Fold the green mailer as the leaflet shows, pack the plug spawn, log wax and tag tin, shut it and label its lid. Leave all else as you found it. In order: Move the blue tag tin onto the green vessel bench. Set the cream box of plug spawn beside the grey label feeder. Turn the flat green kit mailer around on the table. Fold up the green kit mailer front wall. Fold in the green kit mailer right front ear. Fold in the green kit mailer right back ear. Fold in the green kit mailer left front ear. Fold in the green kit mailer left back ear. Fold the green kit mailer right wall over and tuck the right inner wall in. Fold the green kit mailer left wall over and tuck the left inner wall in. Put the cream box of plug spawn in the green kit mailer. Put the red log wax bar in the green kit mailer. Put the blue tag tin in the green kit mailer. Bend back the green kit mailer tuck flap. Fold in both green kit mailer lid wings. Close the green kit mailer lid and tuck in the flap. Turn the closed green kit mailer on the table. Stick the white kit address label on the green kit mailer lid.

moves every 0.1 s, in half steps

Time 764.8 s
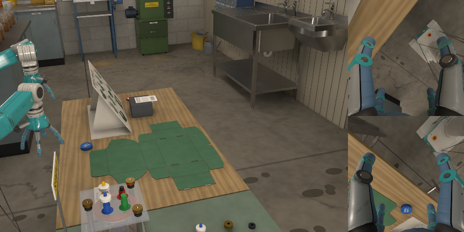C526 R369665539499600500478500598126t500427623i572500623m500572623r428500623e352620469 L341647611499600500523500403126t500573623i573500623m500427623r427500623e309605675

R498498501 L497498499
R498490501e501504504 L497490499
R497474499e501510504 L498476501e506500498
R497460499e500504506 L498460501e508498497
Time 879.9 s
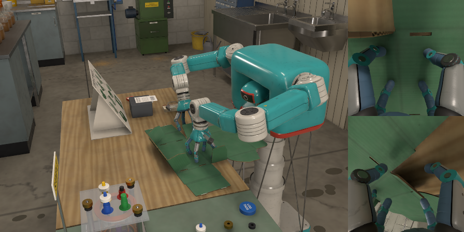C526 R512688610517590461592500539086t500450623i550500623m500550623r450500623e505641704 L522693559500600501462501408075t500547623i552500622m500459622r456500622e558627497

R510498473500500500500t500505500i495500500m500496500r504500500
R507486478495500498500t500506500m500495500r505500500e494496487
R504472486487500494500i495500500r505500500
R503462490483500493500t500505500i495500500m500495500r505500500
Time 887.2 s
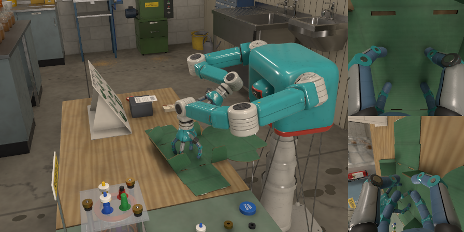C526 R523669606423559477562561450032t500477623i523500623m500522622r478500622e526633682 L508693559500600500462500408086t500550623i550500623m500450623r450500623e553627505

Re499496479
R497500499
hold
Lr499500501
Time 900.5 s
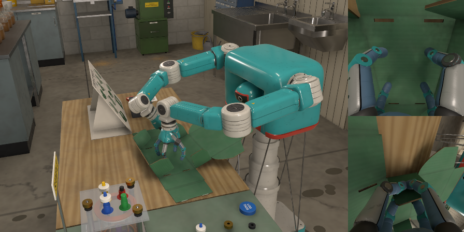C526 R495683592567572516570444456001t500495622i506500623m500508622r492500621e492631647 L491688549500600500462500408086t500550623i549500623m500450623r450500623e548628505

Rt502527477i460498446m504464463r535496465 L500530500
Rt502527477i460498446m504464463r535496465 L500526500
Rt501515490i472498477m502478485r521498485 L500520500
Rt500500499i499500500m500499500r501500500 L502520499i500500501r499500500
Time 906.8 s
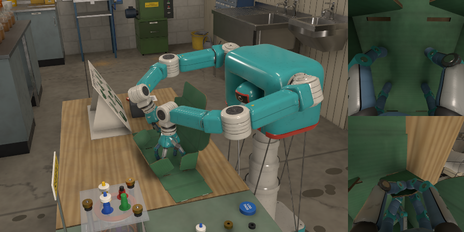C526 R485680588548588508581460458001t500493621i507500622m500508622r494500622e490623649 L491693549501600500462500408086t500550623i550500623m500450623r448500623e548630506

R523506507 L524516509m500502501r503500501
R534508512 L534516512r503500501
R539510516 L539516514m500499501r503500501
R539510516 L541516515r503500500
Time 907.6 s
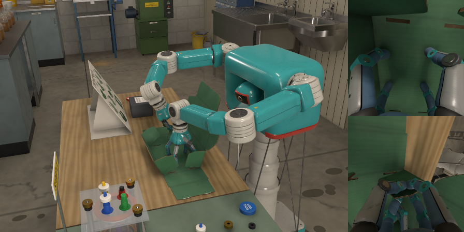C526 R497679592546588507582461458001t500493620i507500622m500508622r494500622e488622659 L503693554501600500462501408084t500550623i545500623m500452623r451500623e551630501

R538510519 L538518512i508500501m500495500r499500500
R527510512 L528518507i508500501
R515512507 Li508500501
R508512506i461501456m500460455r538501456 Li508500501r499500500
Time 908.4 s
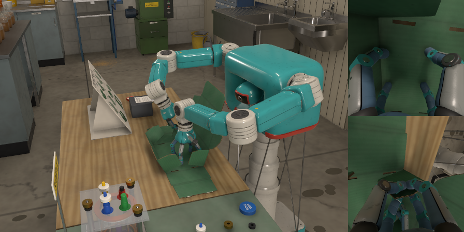C526 R501679594546589506581461455001t500493621i507500622m500508622r494500622e488621662 L507693556501600500462501408087t500550623i547500623m500450623r450500623e551631500

R495506504498514507500i461501456r538501455 L516504505i512500500
R501506504499502504500i461501456r538501455 L519504506m500501500r501500500
R508506504501494502500i461501456r538501455 L521504505
R508506506500492500500i461501456r538501455 L521504505m500502500
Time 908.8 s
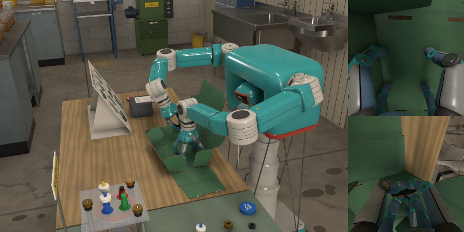C526 R500679594543590503580463452001t500493621i507500622m500507622r494500622e487621664 L511693557500600500462500408088t500550623i553500624m500448623r450500623e552631499

R508506506502492499500i461501456r538501455 L521504505i505500499
R509506508503492501500i461501456r538501455 L521504505
R511506507503492501500i461502456r538501455 L521504505i503500500m500501500
R511508507503494501500i461502456r538502455 L519504506i502500500m500501500
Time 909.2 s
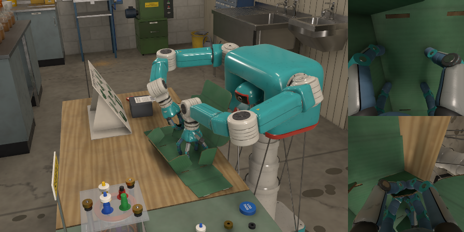C526 R501679595543590505582463457001t500493621i507500622m500508622r494500622e487620664 L514693559500600501462501407086t500550623i555500623m500450623r450500623e553631498

R509508508503494501500i461502456r538502455 L516504503i499500500
Rt500525480i461502456r538502455 L513504502i498500500
Ri461502456m501460454r538502455 Li496500500
R504508507504498499500i461502455r538502455 Li495500500
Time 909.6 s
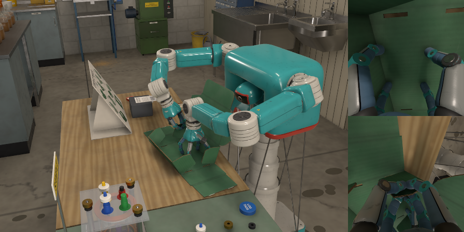C526 R502679595542590505583463459001t500493621i507500622m500508622r494500622e487620664 L516693559500600501463501407085t500550623i556500623m500451623r450500623e553631498

Rt500525481i461502456r538502455 Li494500500m500499500
Ri461502456r538502455 Li494500500
R504508505i461502456r538502455 L504502499i494500501
R503508501504496499500i461502456m501460454r538502455 L491490499i494500501
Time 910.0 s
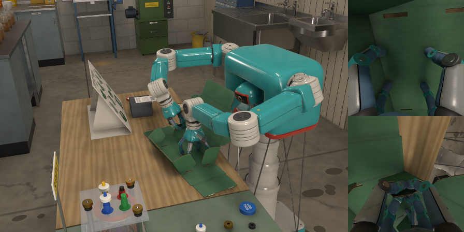C526 R502679595543590505583463459001t500493621i507500622m500508622r494500622e487620664 L516693559500600501463501407085t500550623i552500623m500451623r450500623e553631498

R501508497504492499500i461502456m501460454r538502455 L478476497i496500501m500501500r501500500
R501508496504492499500i461502456m501460454r538502455 L473452495i499500500m500499500
R500508494504492499500i461502456m501460454r538502455 L478436491i501500500m500499500
R499508492502492499500i461502456m501460454r538502455 L480426490m500499500
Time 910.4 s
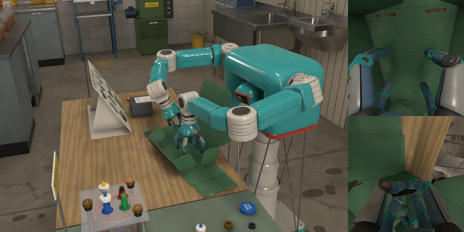C526 R502679594544590509585462463001t500493621i507500622m500508622r494500622e488621661 L510684558500600500462500407086t500550623i549500623m500451623r451500623e551626499

R499508490502494499500t500524481i461502456m501460454r538502455 L483424482501502502500
R497508491503496497500i461502456m501460454r538502455 L499426449511512509500
R496508493504500492500i461502456m501460454r538502455 L519428413525522517500
R496510495504502492500i461502456m501460454r538502455 L529432395531526521500
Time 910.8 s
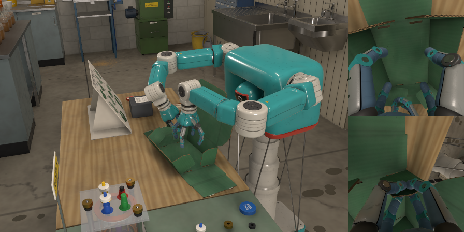C526 R501680593547587512584459464001t500493621i507500622m500507622r494500622e488622657 L510669548494599510454506411086t500550623i549500623m500450623r451500623e560619488

R497510497502500493500i461502456m501460454r538502455 L531434394531526521500
R497510499501500491500i461502456m501460454r538502455 L537450392529530524500
R497510497503502490500i461502456m501460454r538502455 L544472390526536527500i501500500r499500500
R497512497504502492500i461502455m501460453r538502454 L554504393521540529500e641510447
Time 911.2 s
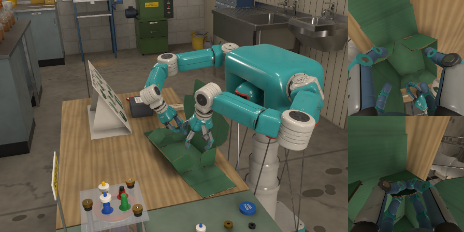C526 R500680592553584513581454463001t500493621i507500622m500508622r494500622e489624655 L517658524481592534434514426086t500550623i549500623m500450623r451500623e587620469

R497512499504500492500i461502455m501460453r538502454 L562530398516542533500e639512463
R497512499504500492500i461502455m501460453r538502454e504512486 L567546401514542533500e633510480
R499512498504500492500i461502455m501460453r538502454 L562546411510540530500
R500510500501500496500i461502455m501460453r538502454 L538524445505526521500
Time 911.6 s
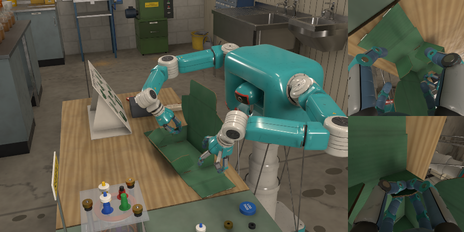C526 R498681591559579515577450461001t500493621i507500622m500508622r494500622e490626651 L530666503473582550413502450086t500550623i550500623m500450623r450500623e615621463

Ri461502455m501460453r538502454
Ri461502455m501460453r538502454 L499500498
Ri461502455m501460453r538502454
Rt501524482i461502455m501460453r538502455 L500502500
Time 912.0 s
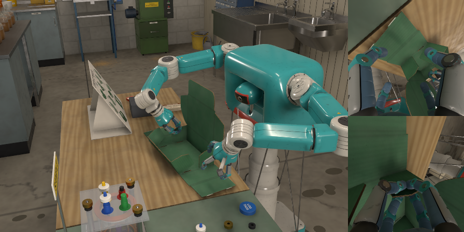C526 R498681591560579515577449461001t500493621i507500622m500508622r494500622e490626651 L532668501473581552411500454086t500550623i550500623m500450623r450500623e618621463

R503508503498500501500i461502455m501460453r538502455 L496520501502500499500
R504508505496500499500i461502455m501460453r538502455 L493540498504502501500
R502508506493500498500i461502455m501460453r538502455 L492550496505502502500
R502508506492500496500i461502455m501460453r538502455 L493552498505502502500
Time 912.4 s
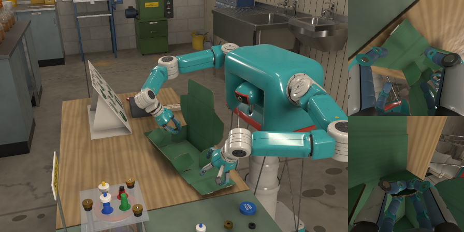C526 R498681592560579513576448462001t500493621i507500622m500508622r494500622e490627653 L531674501473580554411500455086t500550623i550500623m500450623r450500623e617626463

R502508506493500498500i461502455m501460453r538502455 L493550498505500502500
R503508503495500498500i461502455m501460453r538502455 L493546498505500502500
R503508503496500499500t501523482i461502455m501460453r538502455 L496528499
Ri461502455m501460453r538502455
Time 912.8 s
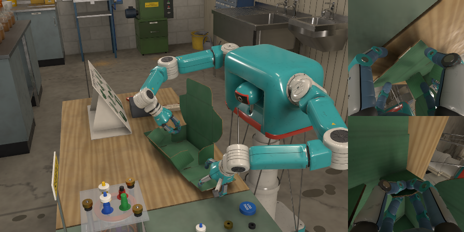C526 R498681592563577510575444464001t500493621i507500622m500508622r494500622e489628655 L530684500472577557410501455086t500550623i550500623m500450623r450500623e615632464

Ri461502455m501460453r538502455
Ri461502455m501460453r538502455
Rt501523482i461502455m501460453r538502455
Rt501523482i461502455m501460453r538502455
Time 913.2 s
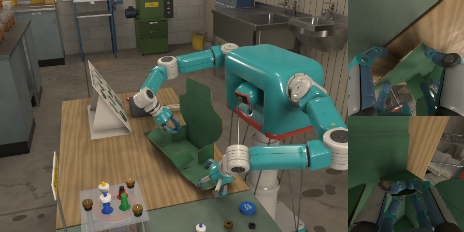C526 R498681592562578509575444464001t500493621i507500622m500508622r494500622e489628655 L529685500472577557410500455086t500550623i550500623m500450623r450500623e615632464

Rt501523482i461502455m501460453r538502455 L498498507
Ri461502455m501460453r538502455 L491498518
Ri461502455m501460453r538502455 L488498525
Ri461502455m501460453r538502455 L488498527
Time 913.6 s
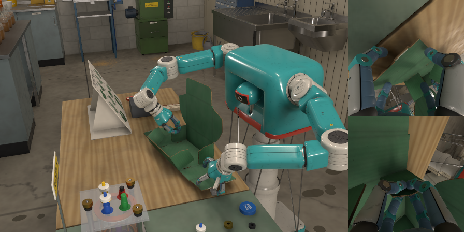C526 R498681592563578509575444464001t500493621i507500622m500508622r494500622e489628655 L528685504472577557410500456086t500550623i550500623m500450623r450500623e613633464

Rt501523483i461502455m501460453r538502455 L488498527
Rt501523483i461502455m501460453r538502455 L486498526
R506506500503500501500t501523483i461502455m501460453r538502455 L489490523
R508506497508500504500t501523483i461502455m501460453r538502455 L493480517
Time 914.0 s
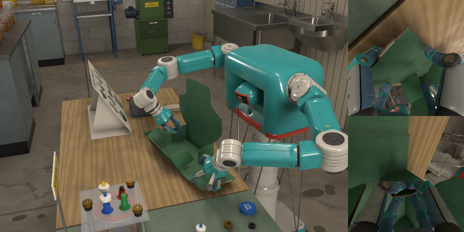C526 R498681592563577510575444464001t500493621i507500622m500508622r494500622e489628654 L525684509472577557410500455086t500550623i550500623m500450623r450500623e610634464

R509506495511498507500t501523483i461502455m501460452r538502455 L496470512
R509506495511500509500t501523483i461502455m501460452r538502455 L497466510497500499500
R507508496508500506500t501523483i461502455m501460452r538502455 L497466510i499500500
Rt501523483i461502455m501460452r538502455 L497468510
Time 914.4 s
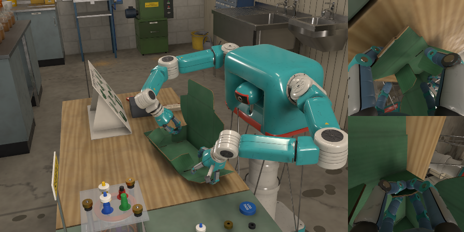C526 R498681591559579516577450461001t500493621i507500622m500507622r494500622e490626651 L524678511472578556410500456086t500550623i551500623m500450623r450500623e608631464

Rt501523483i461502455m501460452r538502455 L497468510499500498500
Rt501523483i461502455m501460452r538502455 L494466513497500499500
Rt501523483i461503455m501460452r538502455 L492460520
Rt501523483i461503455m501460452r538502455 L489456525497500499500i498500500
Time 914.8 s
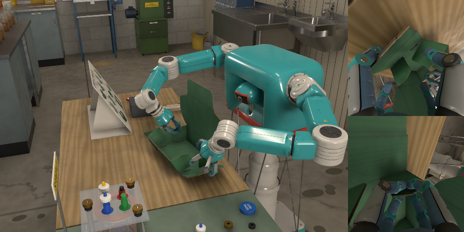C526 R498681591560579516577450461001t500493621i507500622m500507622r494500622e490626650 L522671514473579555411501455086t500550623i551500623m500450623r450500623e606629464

Rt501522483i461503455m501460452r538502455 L487456530497500499500
Rt501522483i461503455m501460452r538503455 L484458533497500499500
Rt501522483i461503455m501460452r538503455 L483460537497500499500i497500500
Rt501522483i461503455m501460452r538503455 L482464540497500499500i496500500
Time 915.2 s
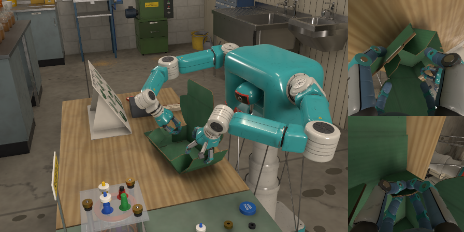C526 R498681591560579516577450461001t500493621i507500622m500507622r494500622e490626650 L519663520474580554411501455086t500550623i551500623m500450623r450500623e599626465

Rt501522483i461503455m501460452r538503455 L481470543497500499500
Rt501522484i461503455m501460452r538503455 L479474543497500499500
Rt501522484i461503455m501460452r538503455 L480476545497500499500i496500500
Rt501522484i461503455m501460452r538503455 L478480546497500499500
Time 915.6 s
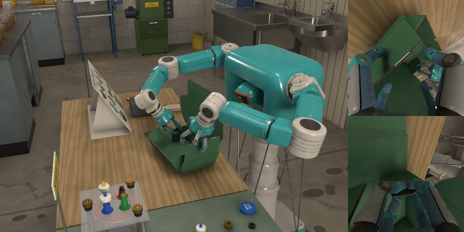C526 R498681591560579516577450461001t500493621i507500622m500507622r494500622e490626650 L514657530475581552410501455086t500550623i550500623m500450623r450500623e590624468

Rt501522484i461503455m501460452r538503455 L489490523
Rt501522484i461503455m501460452r538503455 L511504482
Rt501522484i461503455m501460452r538503455 L526516453
Rt501522484i461503455m501460452r538503455 L530520445
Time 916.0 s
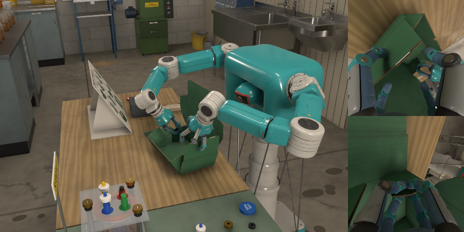C526 R498681591560579516577450461001t500493621i507500622m500507622r494500622e490626650 L515658529475582552411501455086t500550623i549500623m500450623r450500623e591624467

Rt501522484i461503455m501460452r538503455 L528522446
Rt501522484i461503455m501460452r538503455 L528524446
Rt501522484i461503455m501460452r538503455 L534516433i499500500
Rt501522484i461503455m501460452r538503455 L544502413i501500500
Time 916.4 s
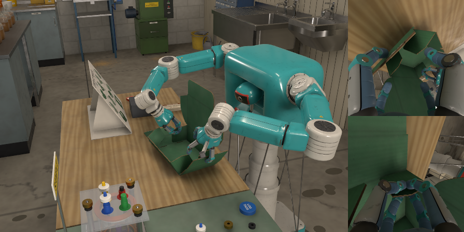C526 R498681591560579516577450460001t500493621i507500622m500507622r494500622e490626650 L521663516475582552411501455086t500550623i548500623m500450623r450500623e603624464

Rt501522484i461503455m501460452r538503455 L538496407504488492500
Rt501522484i461503455m501460452r538503455 L514500413512468479500
R505508502501500502500t501522484i461503455m501460452r538503455 L491506425517452469500i501500500
Rt501522484i461503455m501460452r538503455 L478510436517446464500
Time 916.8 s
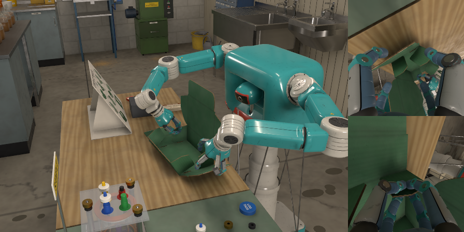C526 R498681591559579516577450460001t500493621i507500622m500507622r494500622e490626650 L525663497475581552423516438086t500550623i549500623m500450623r450500623e610622463

Rt501522484i461503455m501460452r538503455 L473518446522444465500
Rt501522484i461503455m501460452r538503455 L474534448527444467500
Rt501522484i461503454m501460451r538503455 L482562453528458478500
Rt501522484i461503454m501460451r538503455 L493592468530478496500
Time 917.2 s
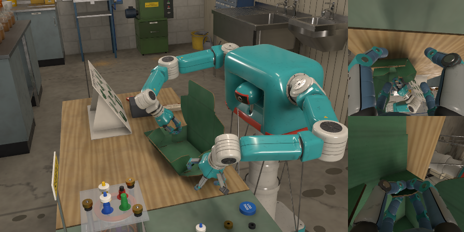C526 R498681591559579516577450460001t500493621i507500622m500507622r494500622e490626650 L520672485473577557457544421086t500550623i549500623m500450623r450500623e606627464

Rt501522484i461503454m501460451r538503455 L502586482525492506500
Rt501522484i461503454m501460451r538503455 L504542492
Rt501521484i461503454m501460451r538503455 L500506500
Rt501521484i461503454m501460451r538503455
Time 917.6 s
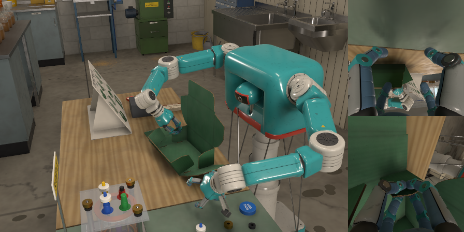C526 R498681591559579516577450460001t500493621i507500622m500507622r494500622e490626650 L520683483469570565459551425086t500550623i549500623m500450623r450500623e606635465

Rt501521484i461503454m501460451r538503455
R505506502499500503500t501521484i461503454m501460451r538503455 L499500509501500502500
R508506504498500505500t501521484i461503454m501460451r538503455 L495502521
R508504504498500507500t501521484i461503454m501460451r538503455 L483500531501512502500t500503500i504500500m500497500r497500500
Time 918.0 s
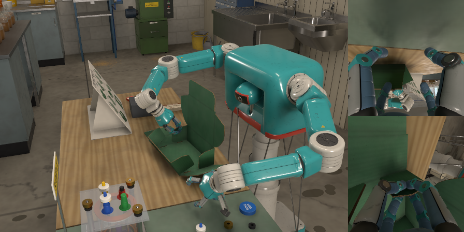C526 R498681591559579516577451460001t500493621i507500622m500507622r494500622e490626651 L519684485468569565459551425086t500550623i549500623m500450623r450500623e606635465

Rt501521485i461503454m501460451r538503455 L473492537503532501500
Rt501521485i461503454m501460451r538503455 L466486541504542499500
Rt501521485i461503454m501460451r538503455 L466482543502538495500
Rt501521485i461503454m501460451r538503455 L476474546502512489500
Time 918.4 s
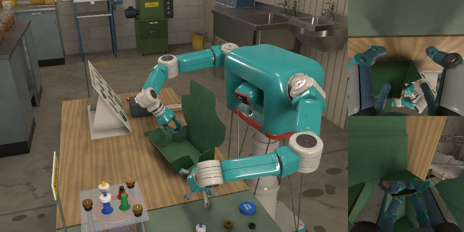C526 R499681591557581515578452461001t500493621i507500622m500507622r494500622e490625652 L513682494487568572442554439091t500553623i552500623m500448623r448500623e590637470

Rt501521485i461503454m501460451r538503455 L488466546502476476500
Rt501521485i461503454m501460451r538503455 L498468543500460470500t500507500i508500500m500491500r492500500
Rt501521485i461503454m501460451r538503455 L500474536500466470500t500510500i510500500m500487500r490500500
Rt501521485i461503454m501460451r538503455 L497486528500480475500m500486499
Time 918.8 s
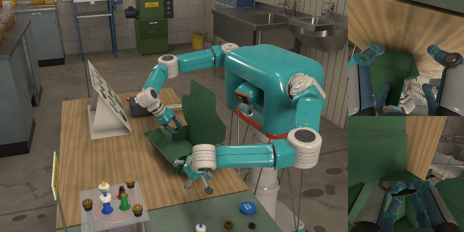C526 R499681591557581515578452461001t500493621i507500622m500507622r494500622e490625652 L511676503486570570466563430102t500558623i558500623m500442624r442500623e591633469

Rt501521485i461503454m501460451r538503455 L493494522500492477500m500489499
Rt501521485i461503454m501460451r538503455 L494498519503500478500m500492498
Rt501521485i461503454m501460451r538503455 L493498517504502480500
Rt501521485i461503454m501460451r538503455 L493500517502504480500t500505500i505500500m500492498r495500500
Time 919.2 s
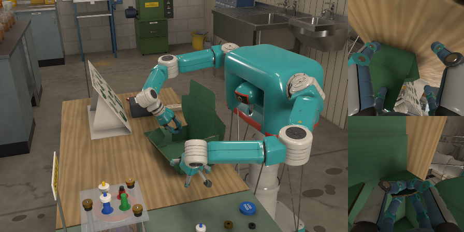C526 R499681591557581515578452461001t500493621i507500622m500507622r494500622e490625652 L510676507496571570479568430116t500562623i562500623m500433623r438500623e584632471

Rt501521485i461503454m501460451r538503455 L493500517502504480500
Rt501521485i461503454m502460451r538503455 L490500520501506478500m500494499
Rt501521485i461503454m502460451r538503455 L487502524501512478500
Rt501521485i461503454m502460451r538503455 L486502526499514479500t500499500m500500501
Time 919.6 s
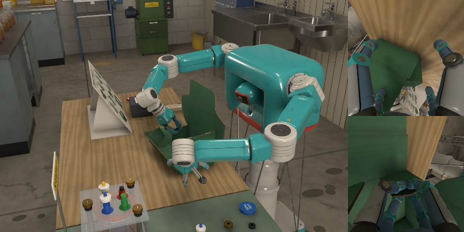C526 R499681591557581515578452461001t500493621i507500622m500507622r494500622e490625652 L508676511511570571487572432126t500567623i567500623m500428622r433500623e574632477

Rt501521485i461503454m502460451r538503455 L486504528499512479500i499500500m500502501r501500500
Rt501521485i461503454m502460450r538503455 L490504527498506482500t500497501i498500501m500505502r502500501
Rt501521485i461503454m502460450r537503455 L493502528500496487500t500493501i490500502m500513503r510500502
Rt501521486i461503455m502460451r537503456 L493502528497492492500t500487502i481500503m500522505r519500503
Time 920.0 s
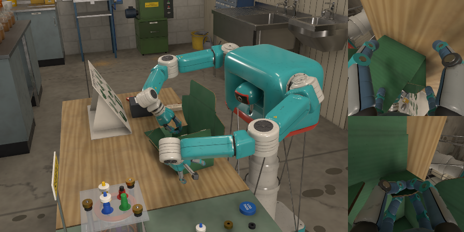C526 R499681591557581515578452461001t500493621i507500622m500507622r494500622e490625652 L506677517523568570493573432120t500564624i565500624m500431623r435500624e565633484

Rt501520486i461503455m502460451r537503456 L491504529492498496500t500484502i476500502m500527504r525500502
Rt501520486i461503455m502460451r537503456 L489502525
Rt501521485i461503454m502460450r537503455 L493502517497502499500t500490500i485500499m500519500r516500499
Rt501521485i461503454m502460450r537503455 L499500511499500498500t500490499i488500498m500518498r513500498
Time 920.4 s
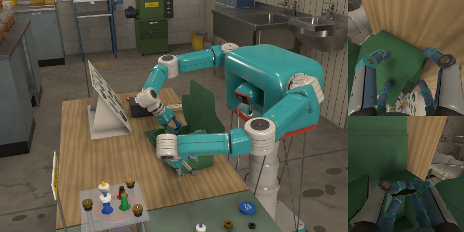C526 R499681591557581515578452461002t500493622i507500622m500507622r494500622e490625652 L504678522524569569495571430085t500548626i542500626m500450627r457500626e563633486

Rt501521485i461503454m502460450r537503455 L501498508499500496500t500507497i514500497m500494496r486500497
Rt501520485i461503454m502460450r537503455 L501498508499500496500t500510498i517500498m500490496r481500497
Rt501520486i461503455m502460451r537503456 L501498510m500486496r478500497
Rt501520486i461503454m502460451r537503456 L501498510501500497500t500496500i500500499m500497498r499500499
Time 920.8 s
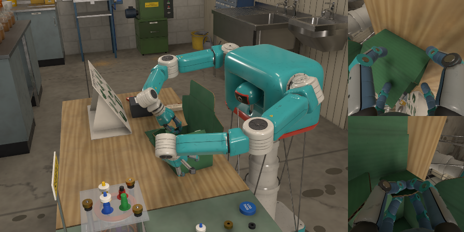C526 R499681591557581515578452461002t500493621i507500622m500507622r494500622e490625652 L504678523525568569497572430090t500553623i550500624m500450623r448500624e562633487

Rt501520486i461503454m502460451r537503456 L501496508501500497500t500493500m500502498r507500500
Rt501520486i461503454m502460451r537503456 L499496509501500497500m500505500r511500501
Rt501520486i461503454m502460451r537503456 L499496511m500504500r510500501
Rt501520486i461503454m502460450r537503456 L499496509499500498500m500504501r508500500
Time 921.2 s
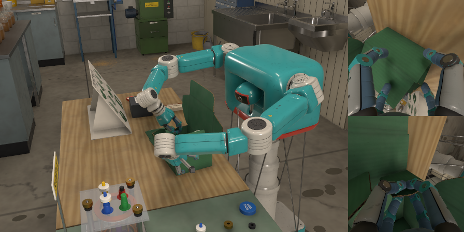C526 R499681591557581515578452461002t500493621i507500622m500507622r494500622e490625652 L504677525527567570498573431084t500547623i548500623m500450621r450500623e561633488

Rt501520486i461503454m502460450r537503456 L501496508499500498500m500503501r507500500
Rt501520486i461503454m502460450r537503456 L501496510499500498500m500503501
Rt501520486i461503454m502460450r537503456 L501496510501500497500r505500500
Rt501520486i461503454m502460450r537503456 L499496511501500497500t500496500i495500500m500506501r501500500
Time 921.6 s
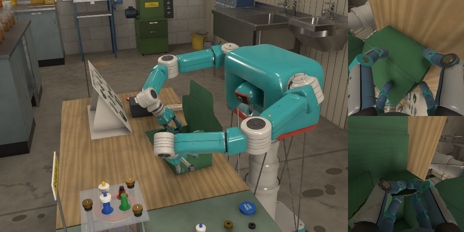C526 R499681591557581515578452461001t500493621i507500622m500507622r494500622e490625652 L503677526527566570499573431081t500547623i548500623m500453622r453500623e560633489

Rt501520486i461503454m502460450r537503456 L500496513501500497500m500506501r499500500
Rt501520486i461503454m502460450r537503456 L502496512501500496500t500495500i495500500m500506501
Rt501520486i461503454m502460450r537504456 L502498512501502496500t500495500i495500500
Rt501520486i461503454m502460450r537504456 L500498513502502495500t500494499i491500499m500508499r511500499
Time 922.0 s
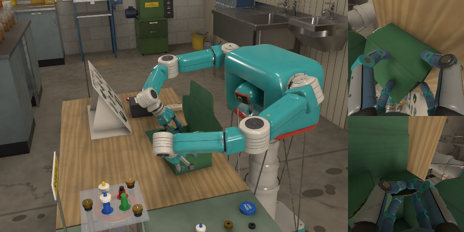C526 R499681591557581515578452461002t500493621i507500622m500507622r494500622e490625652 L503676528529565571501574432069t500542623i542500623m500460623r451500623e559633490

Rt501520486i461503454m502460450r537504456 L500498513502500495500
Rt501520486i461503454m502460450r537504456 L501498510t500494499i491500499m500509499r514500499
Rt501520486i461503454m502460450r537504456 Lt500501500i503500500m500497501r505500500
Rt501520486i461503454m502460450r537504456 Lm500495502r505500501
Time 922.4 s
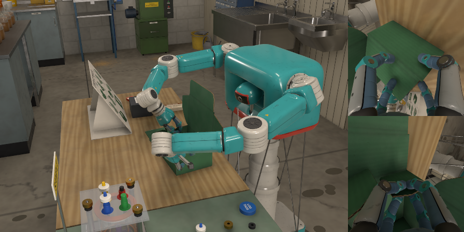C526 R499681591557581515578452461002t500493621i507500622m500507622r494500622e490625652 L503676529530563571503574433058t500536622i534500622m500465622r458500622e559633491

Rt501520486i461503454m502460450r537504456 Lm500493502
Rt501520486i461503454m502460450r537504456 Li503500501m500493502
Rt501520486i461503454m502460450r537504456 L496500506495506504500t500498500i496500500m500504500r504500500
Rt501520486i461503454m502460450r537504456 L484500514484516514500t500493500i490500499m500512498r509500499
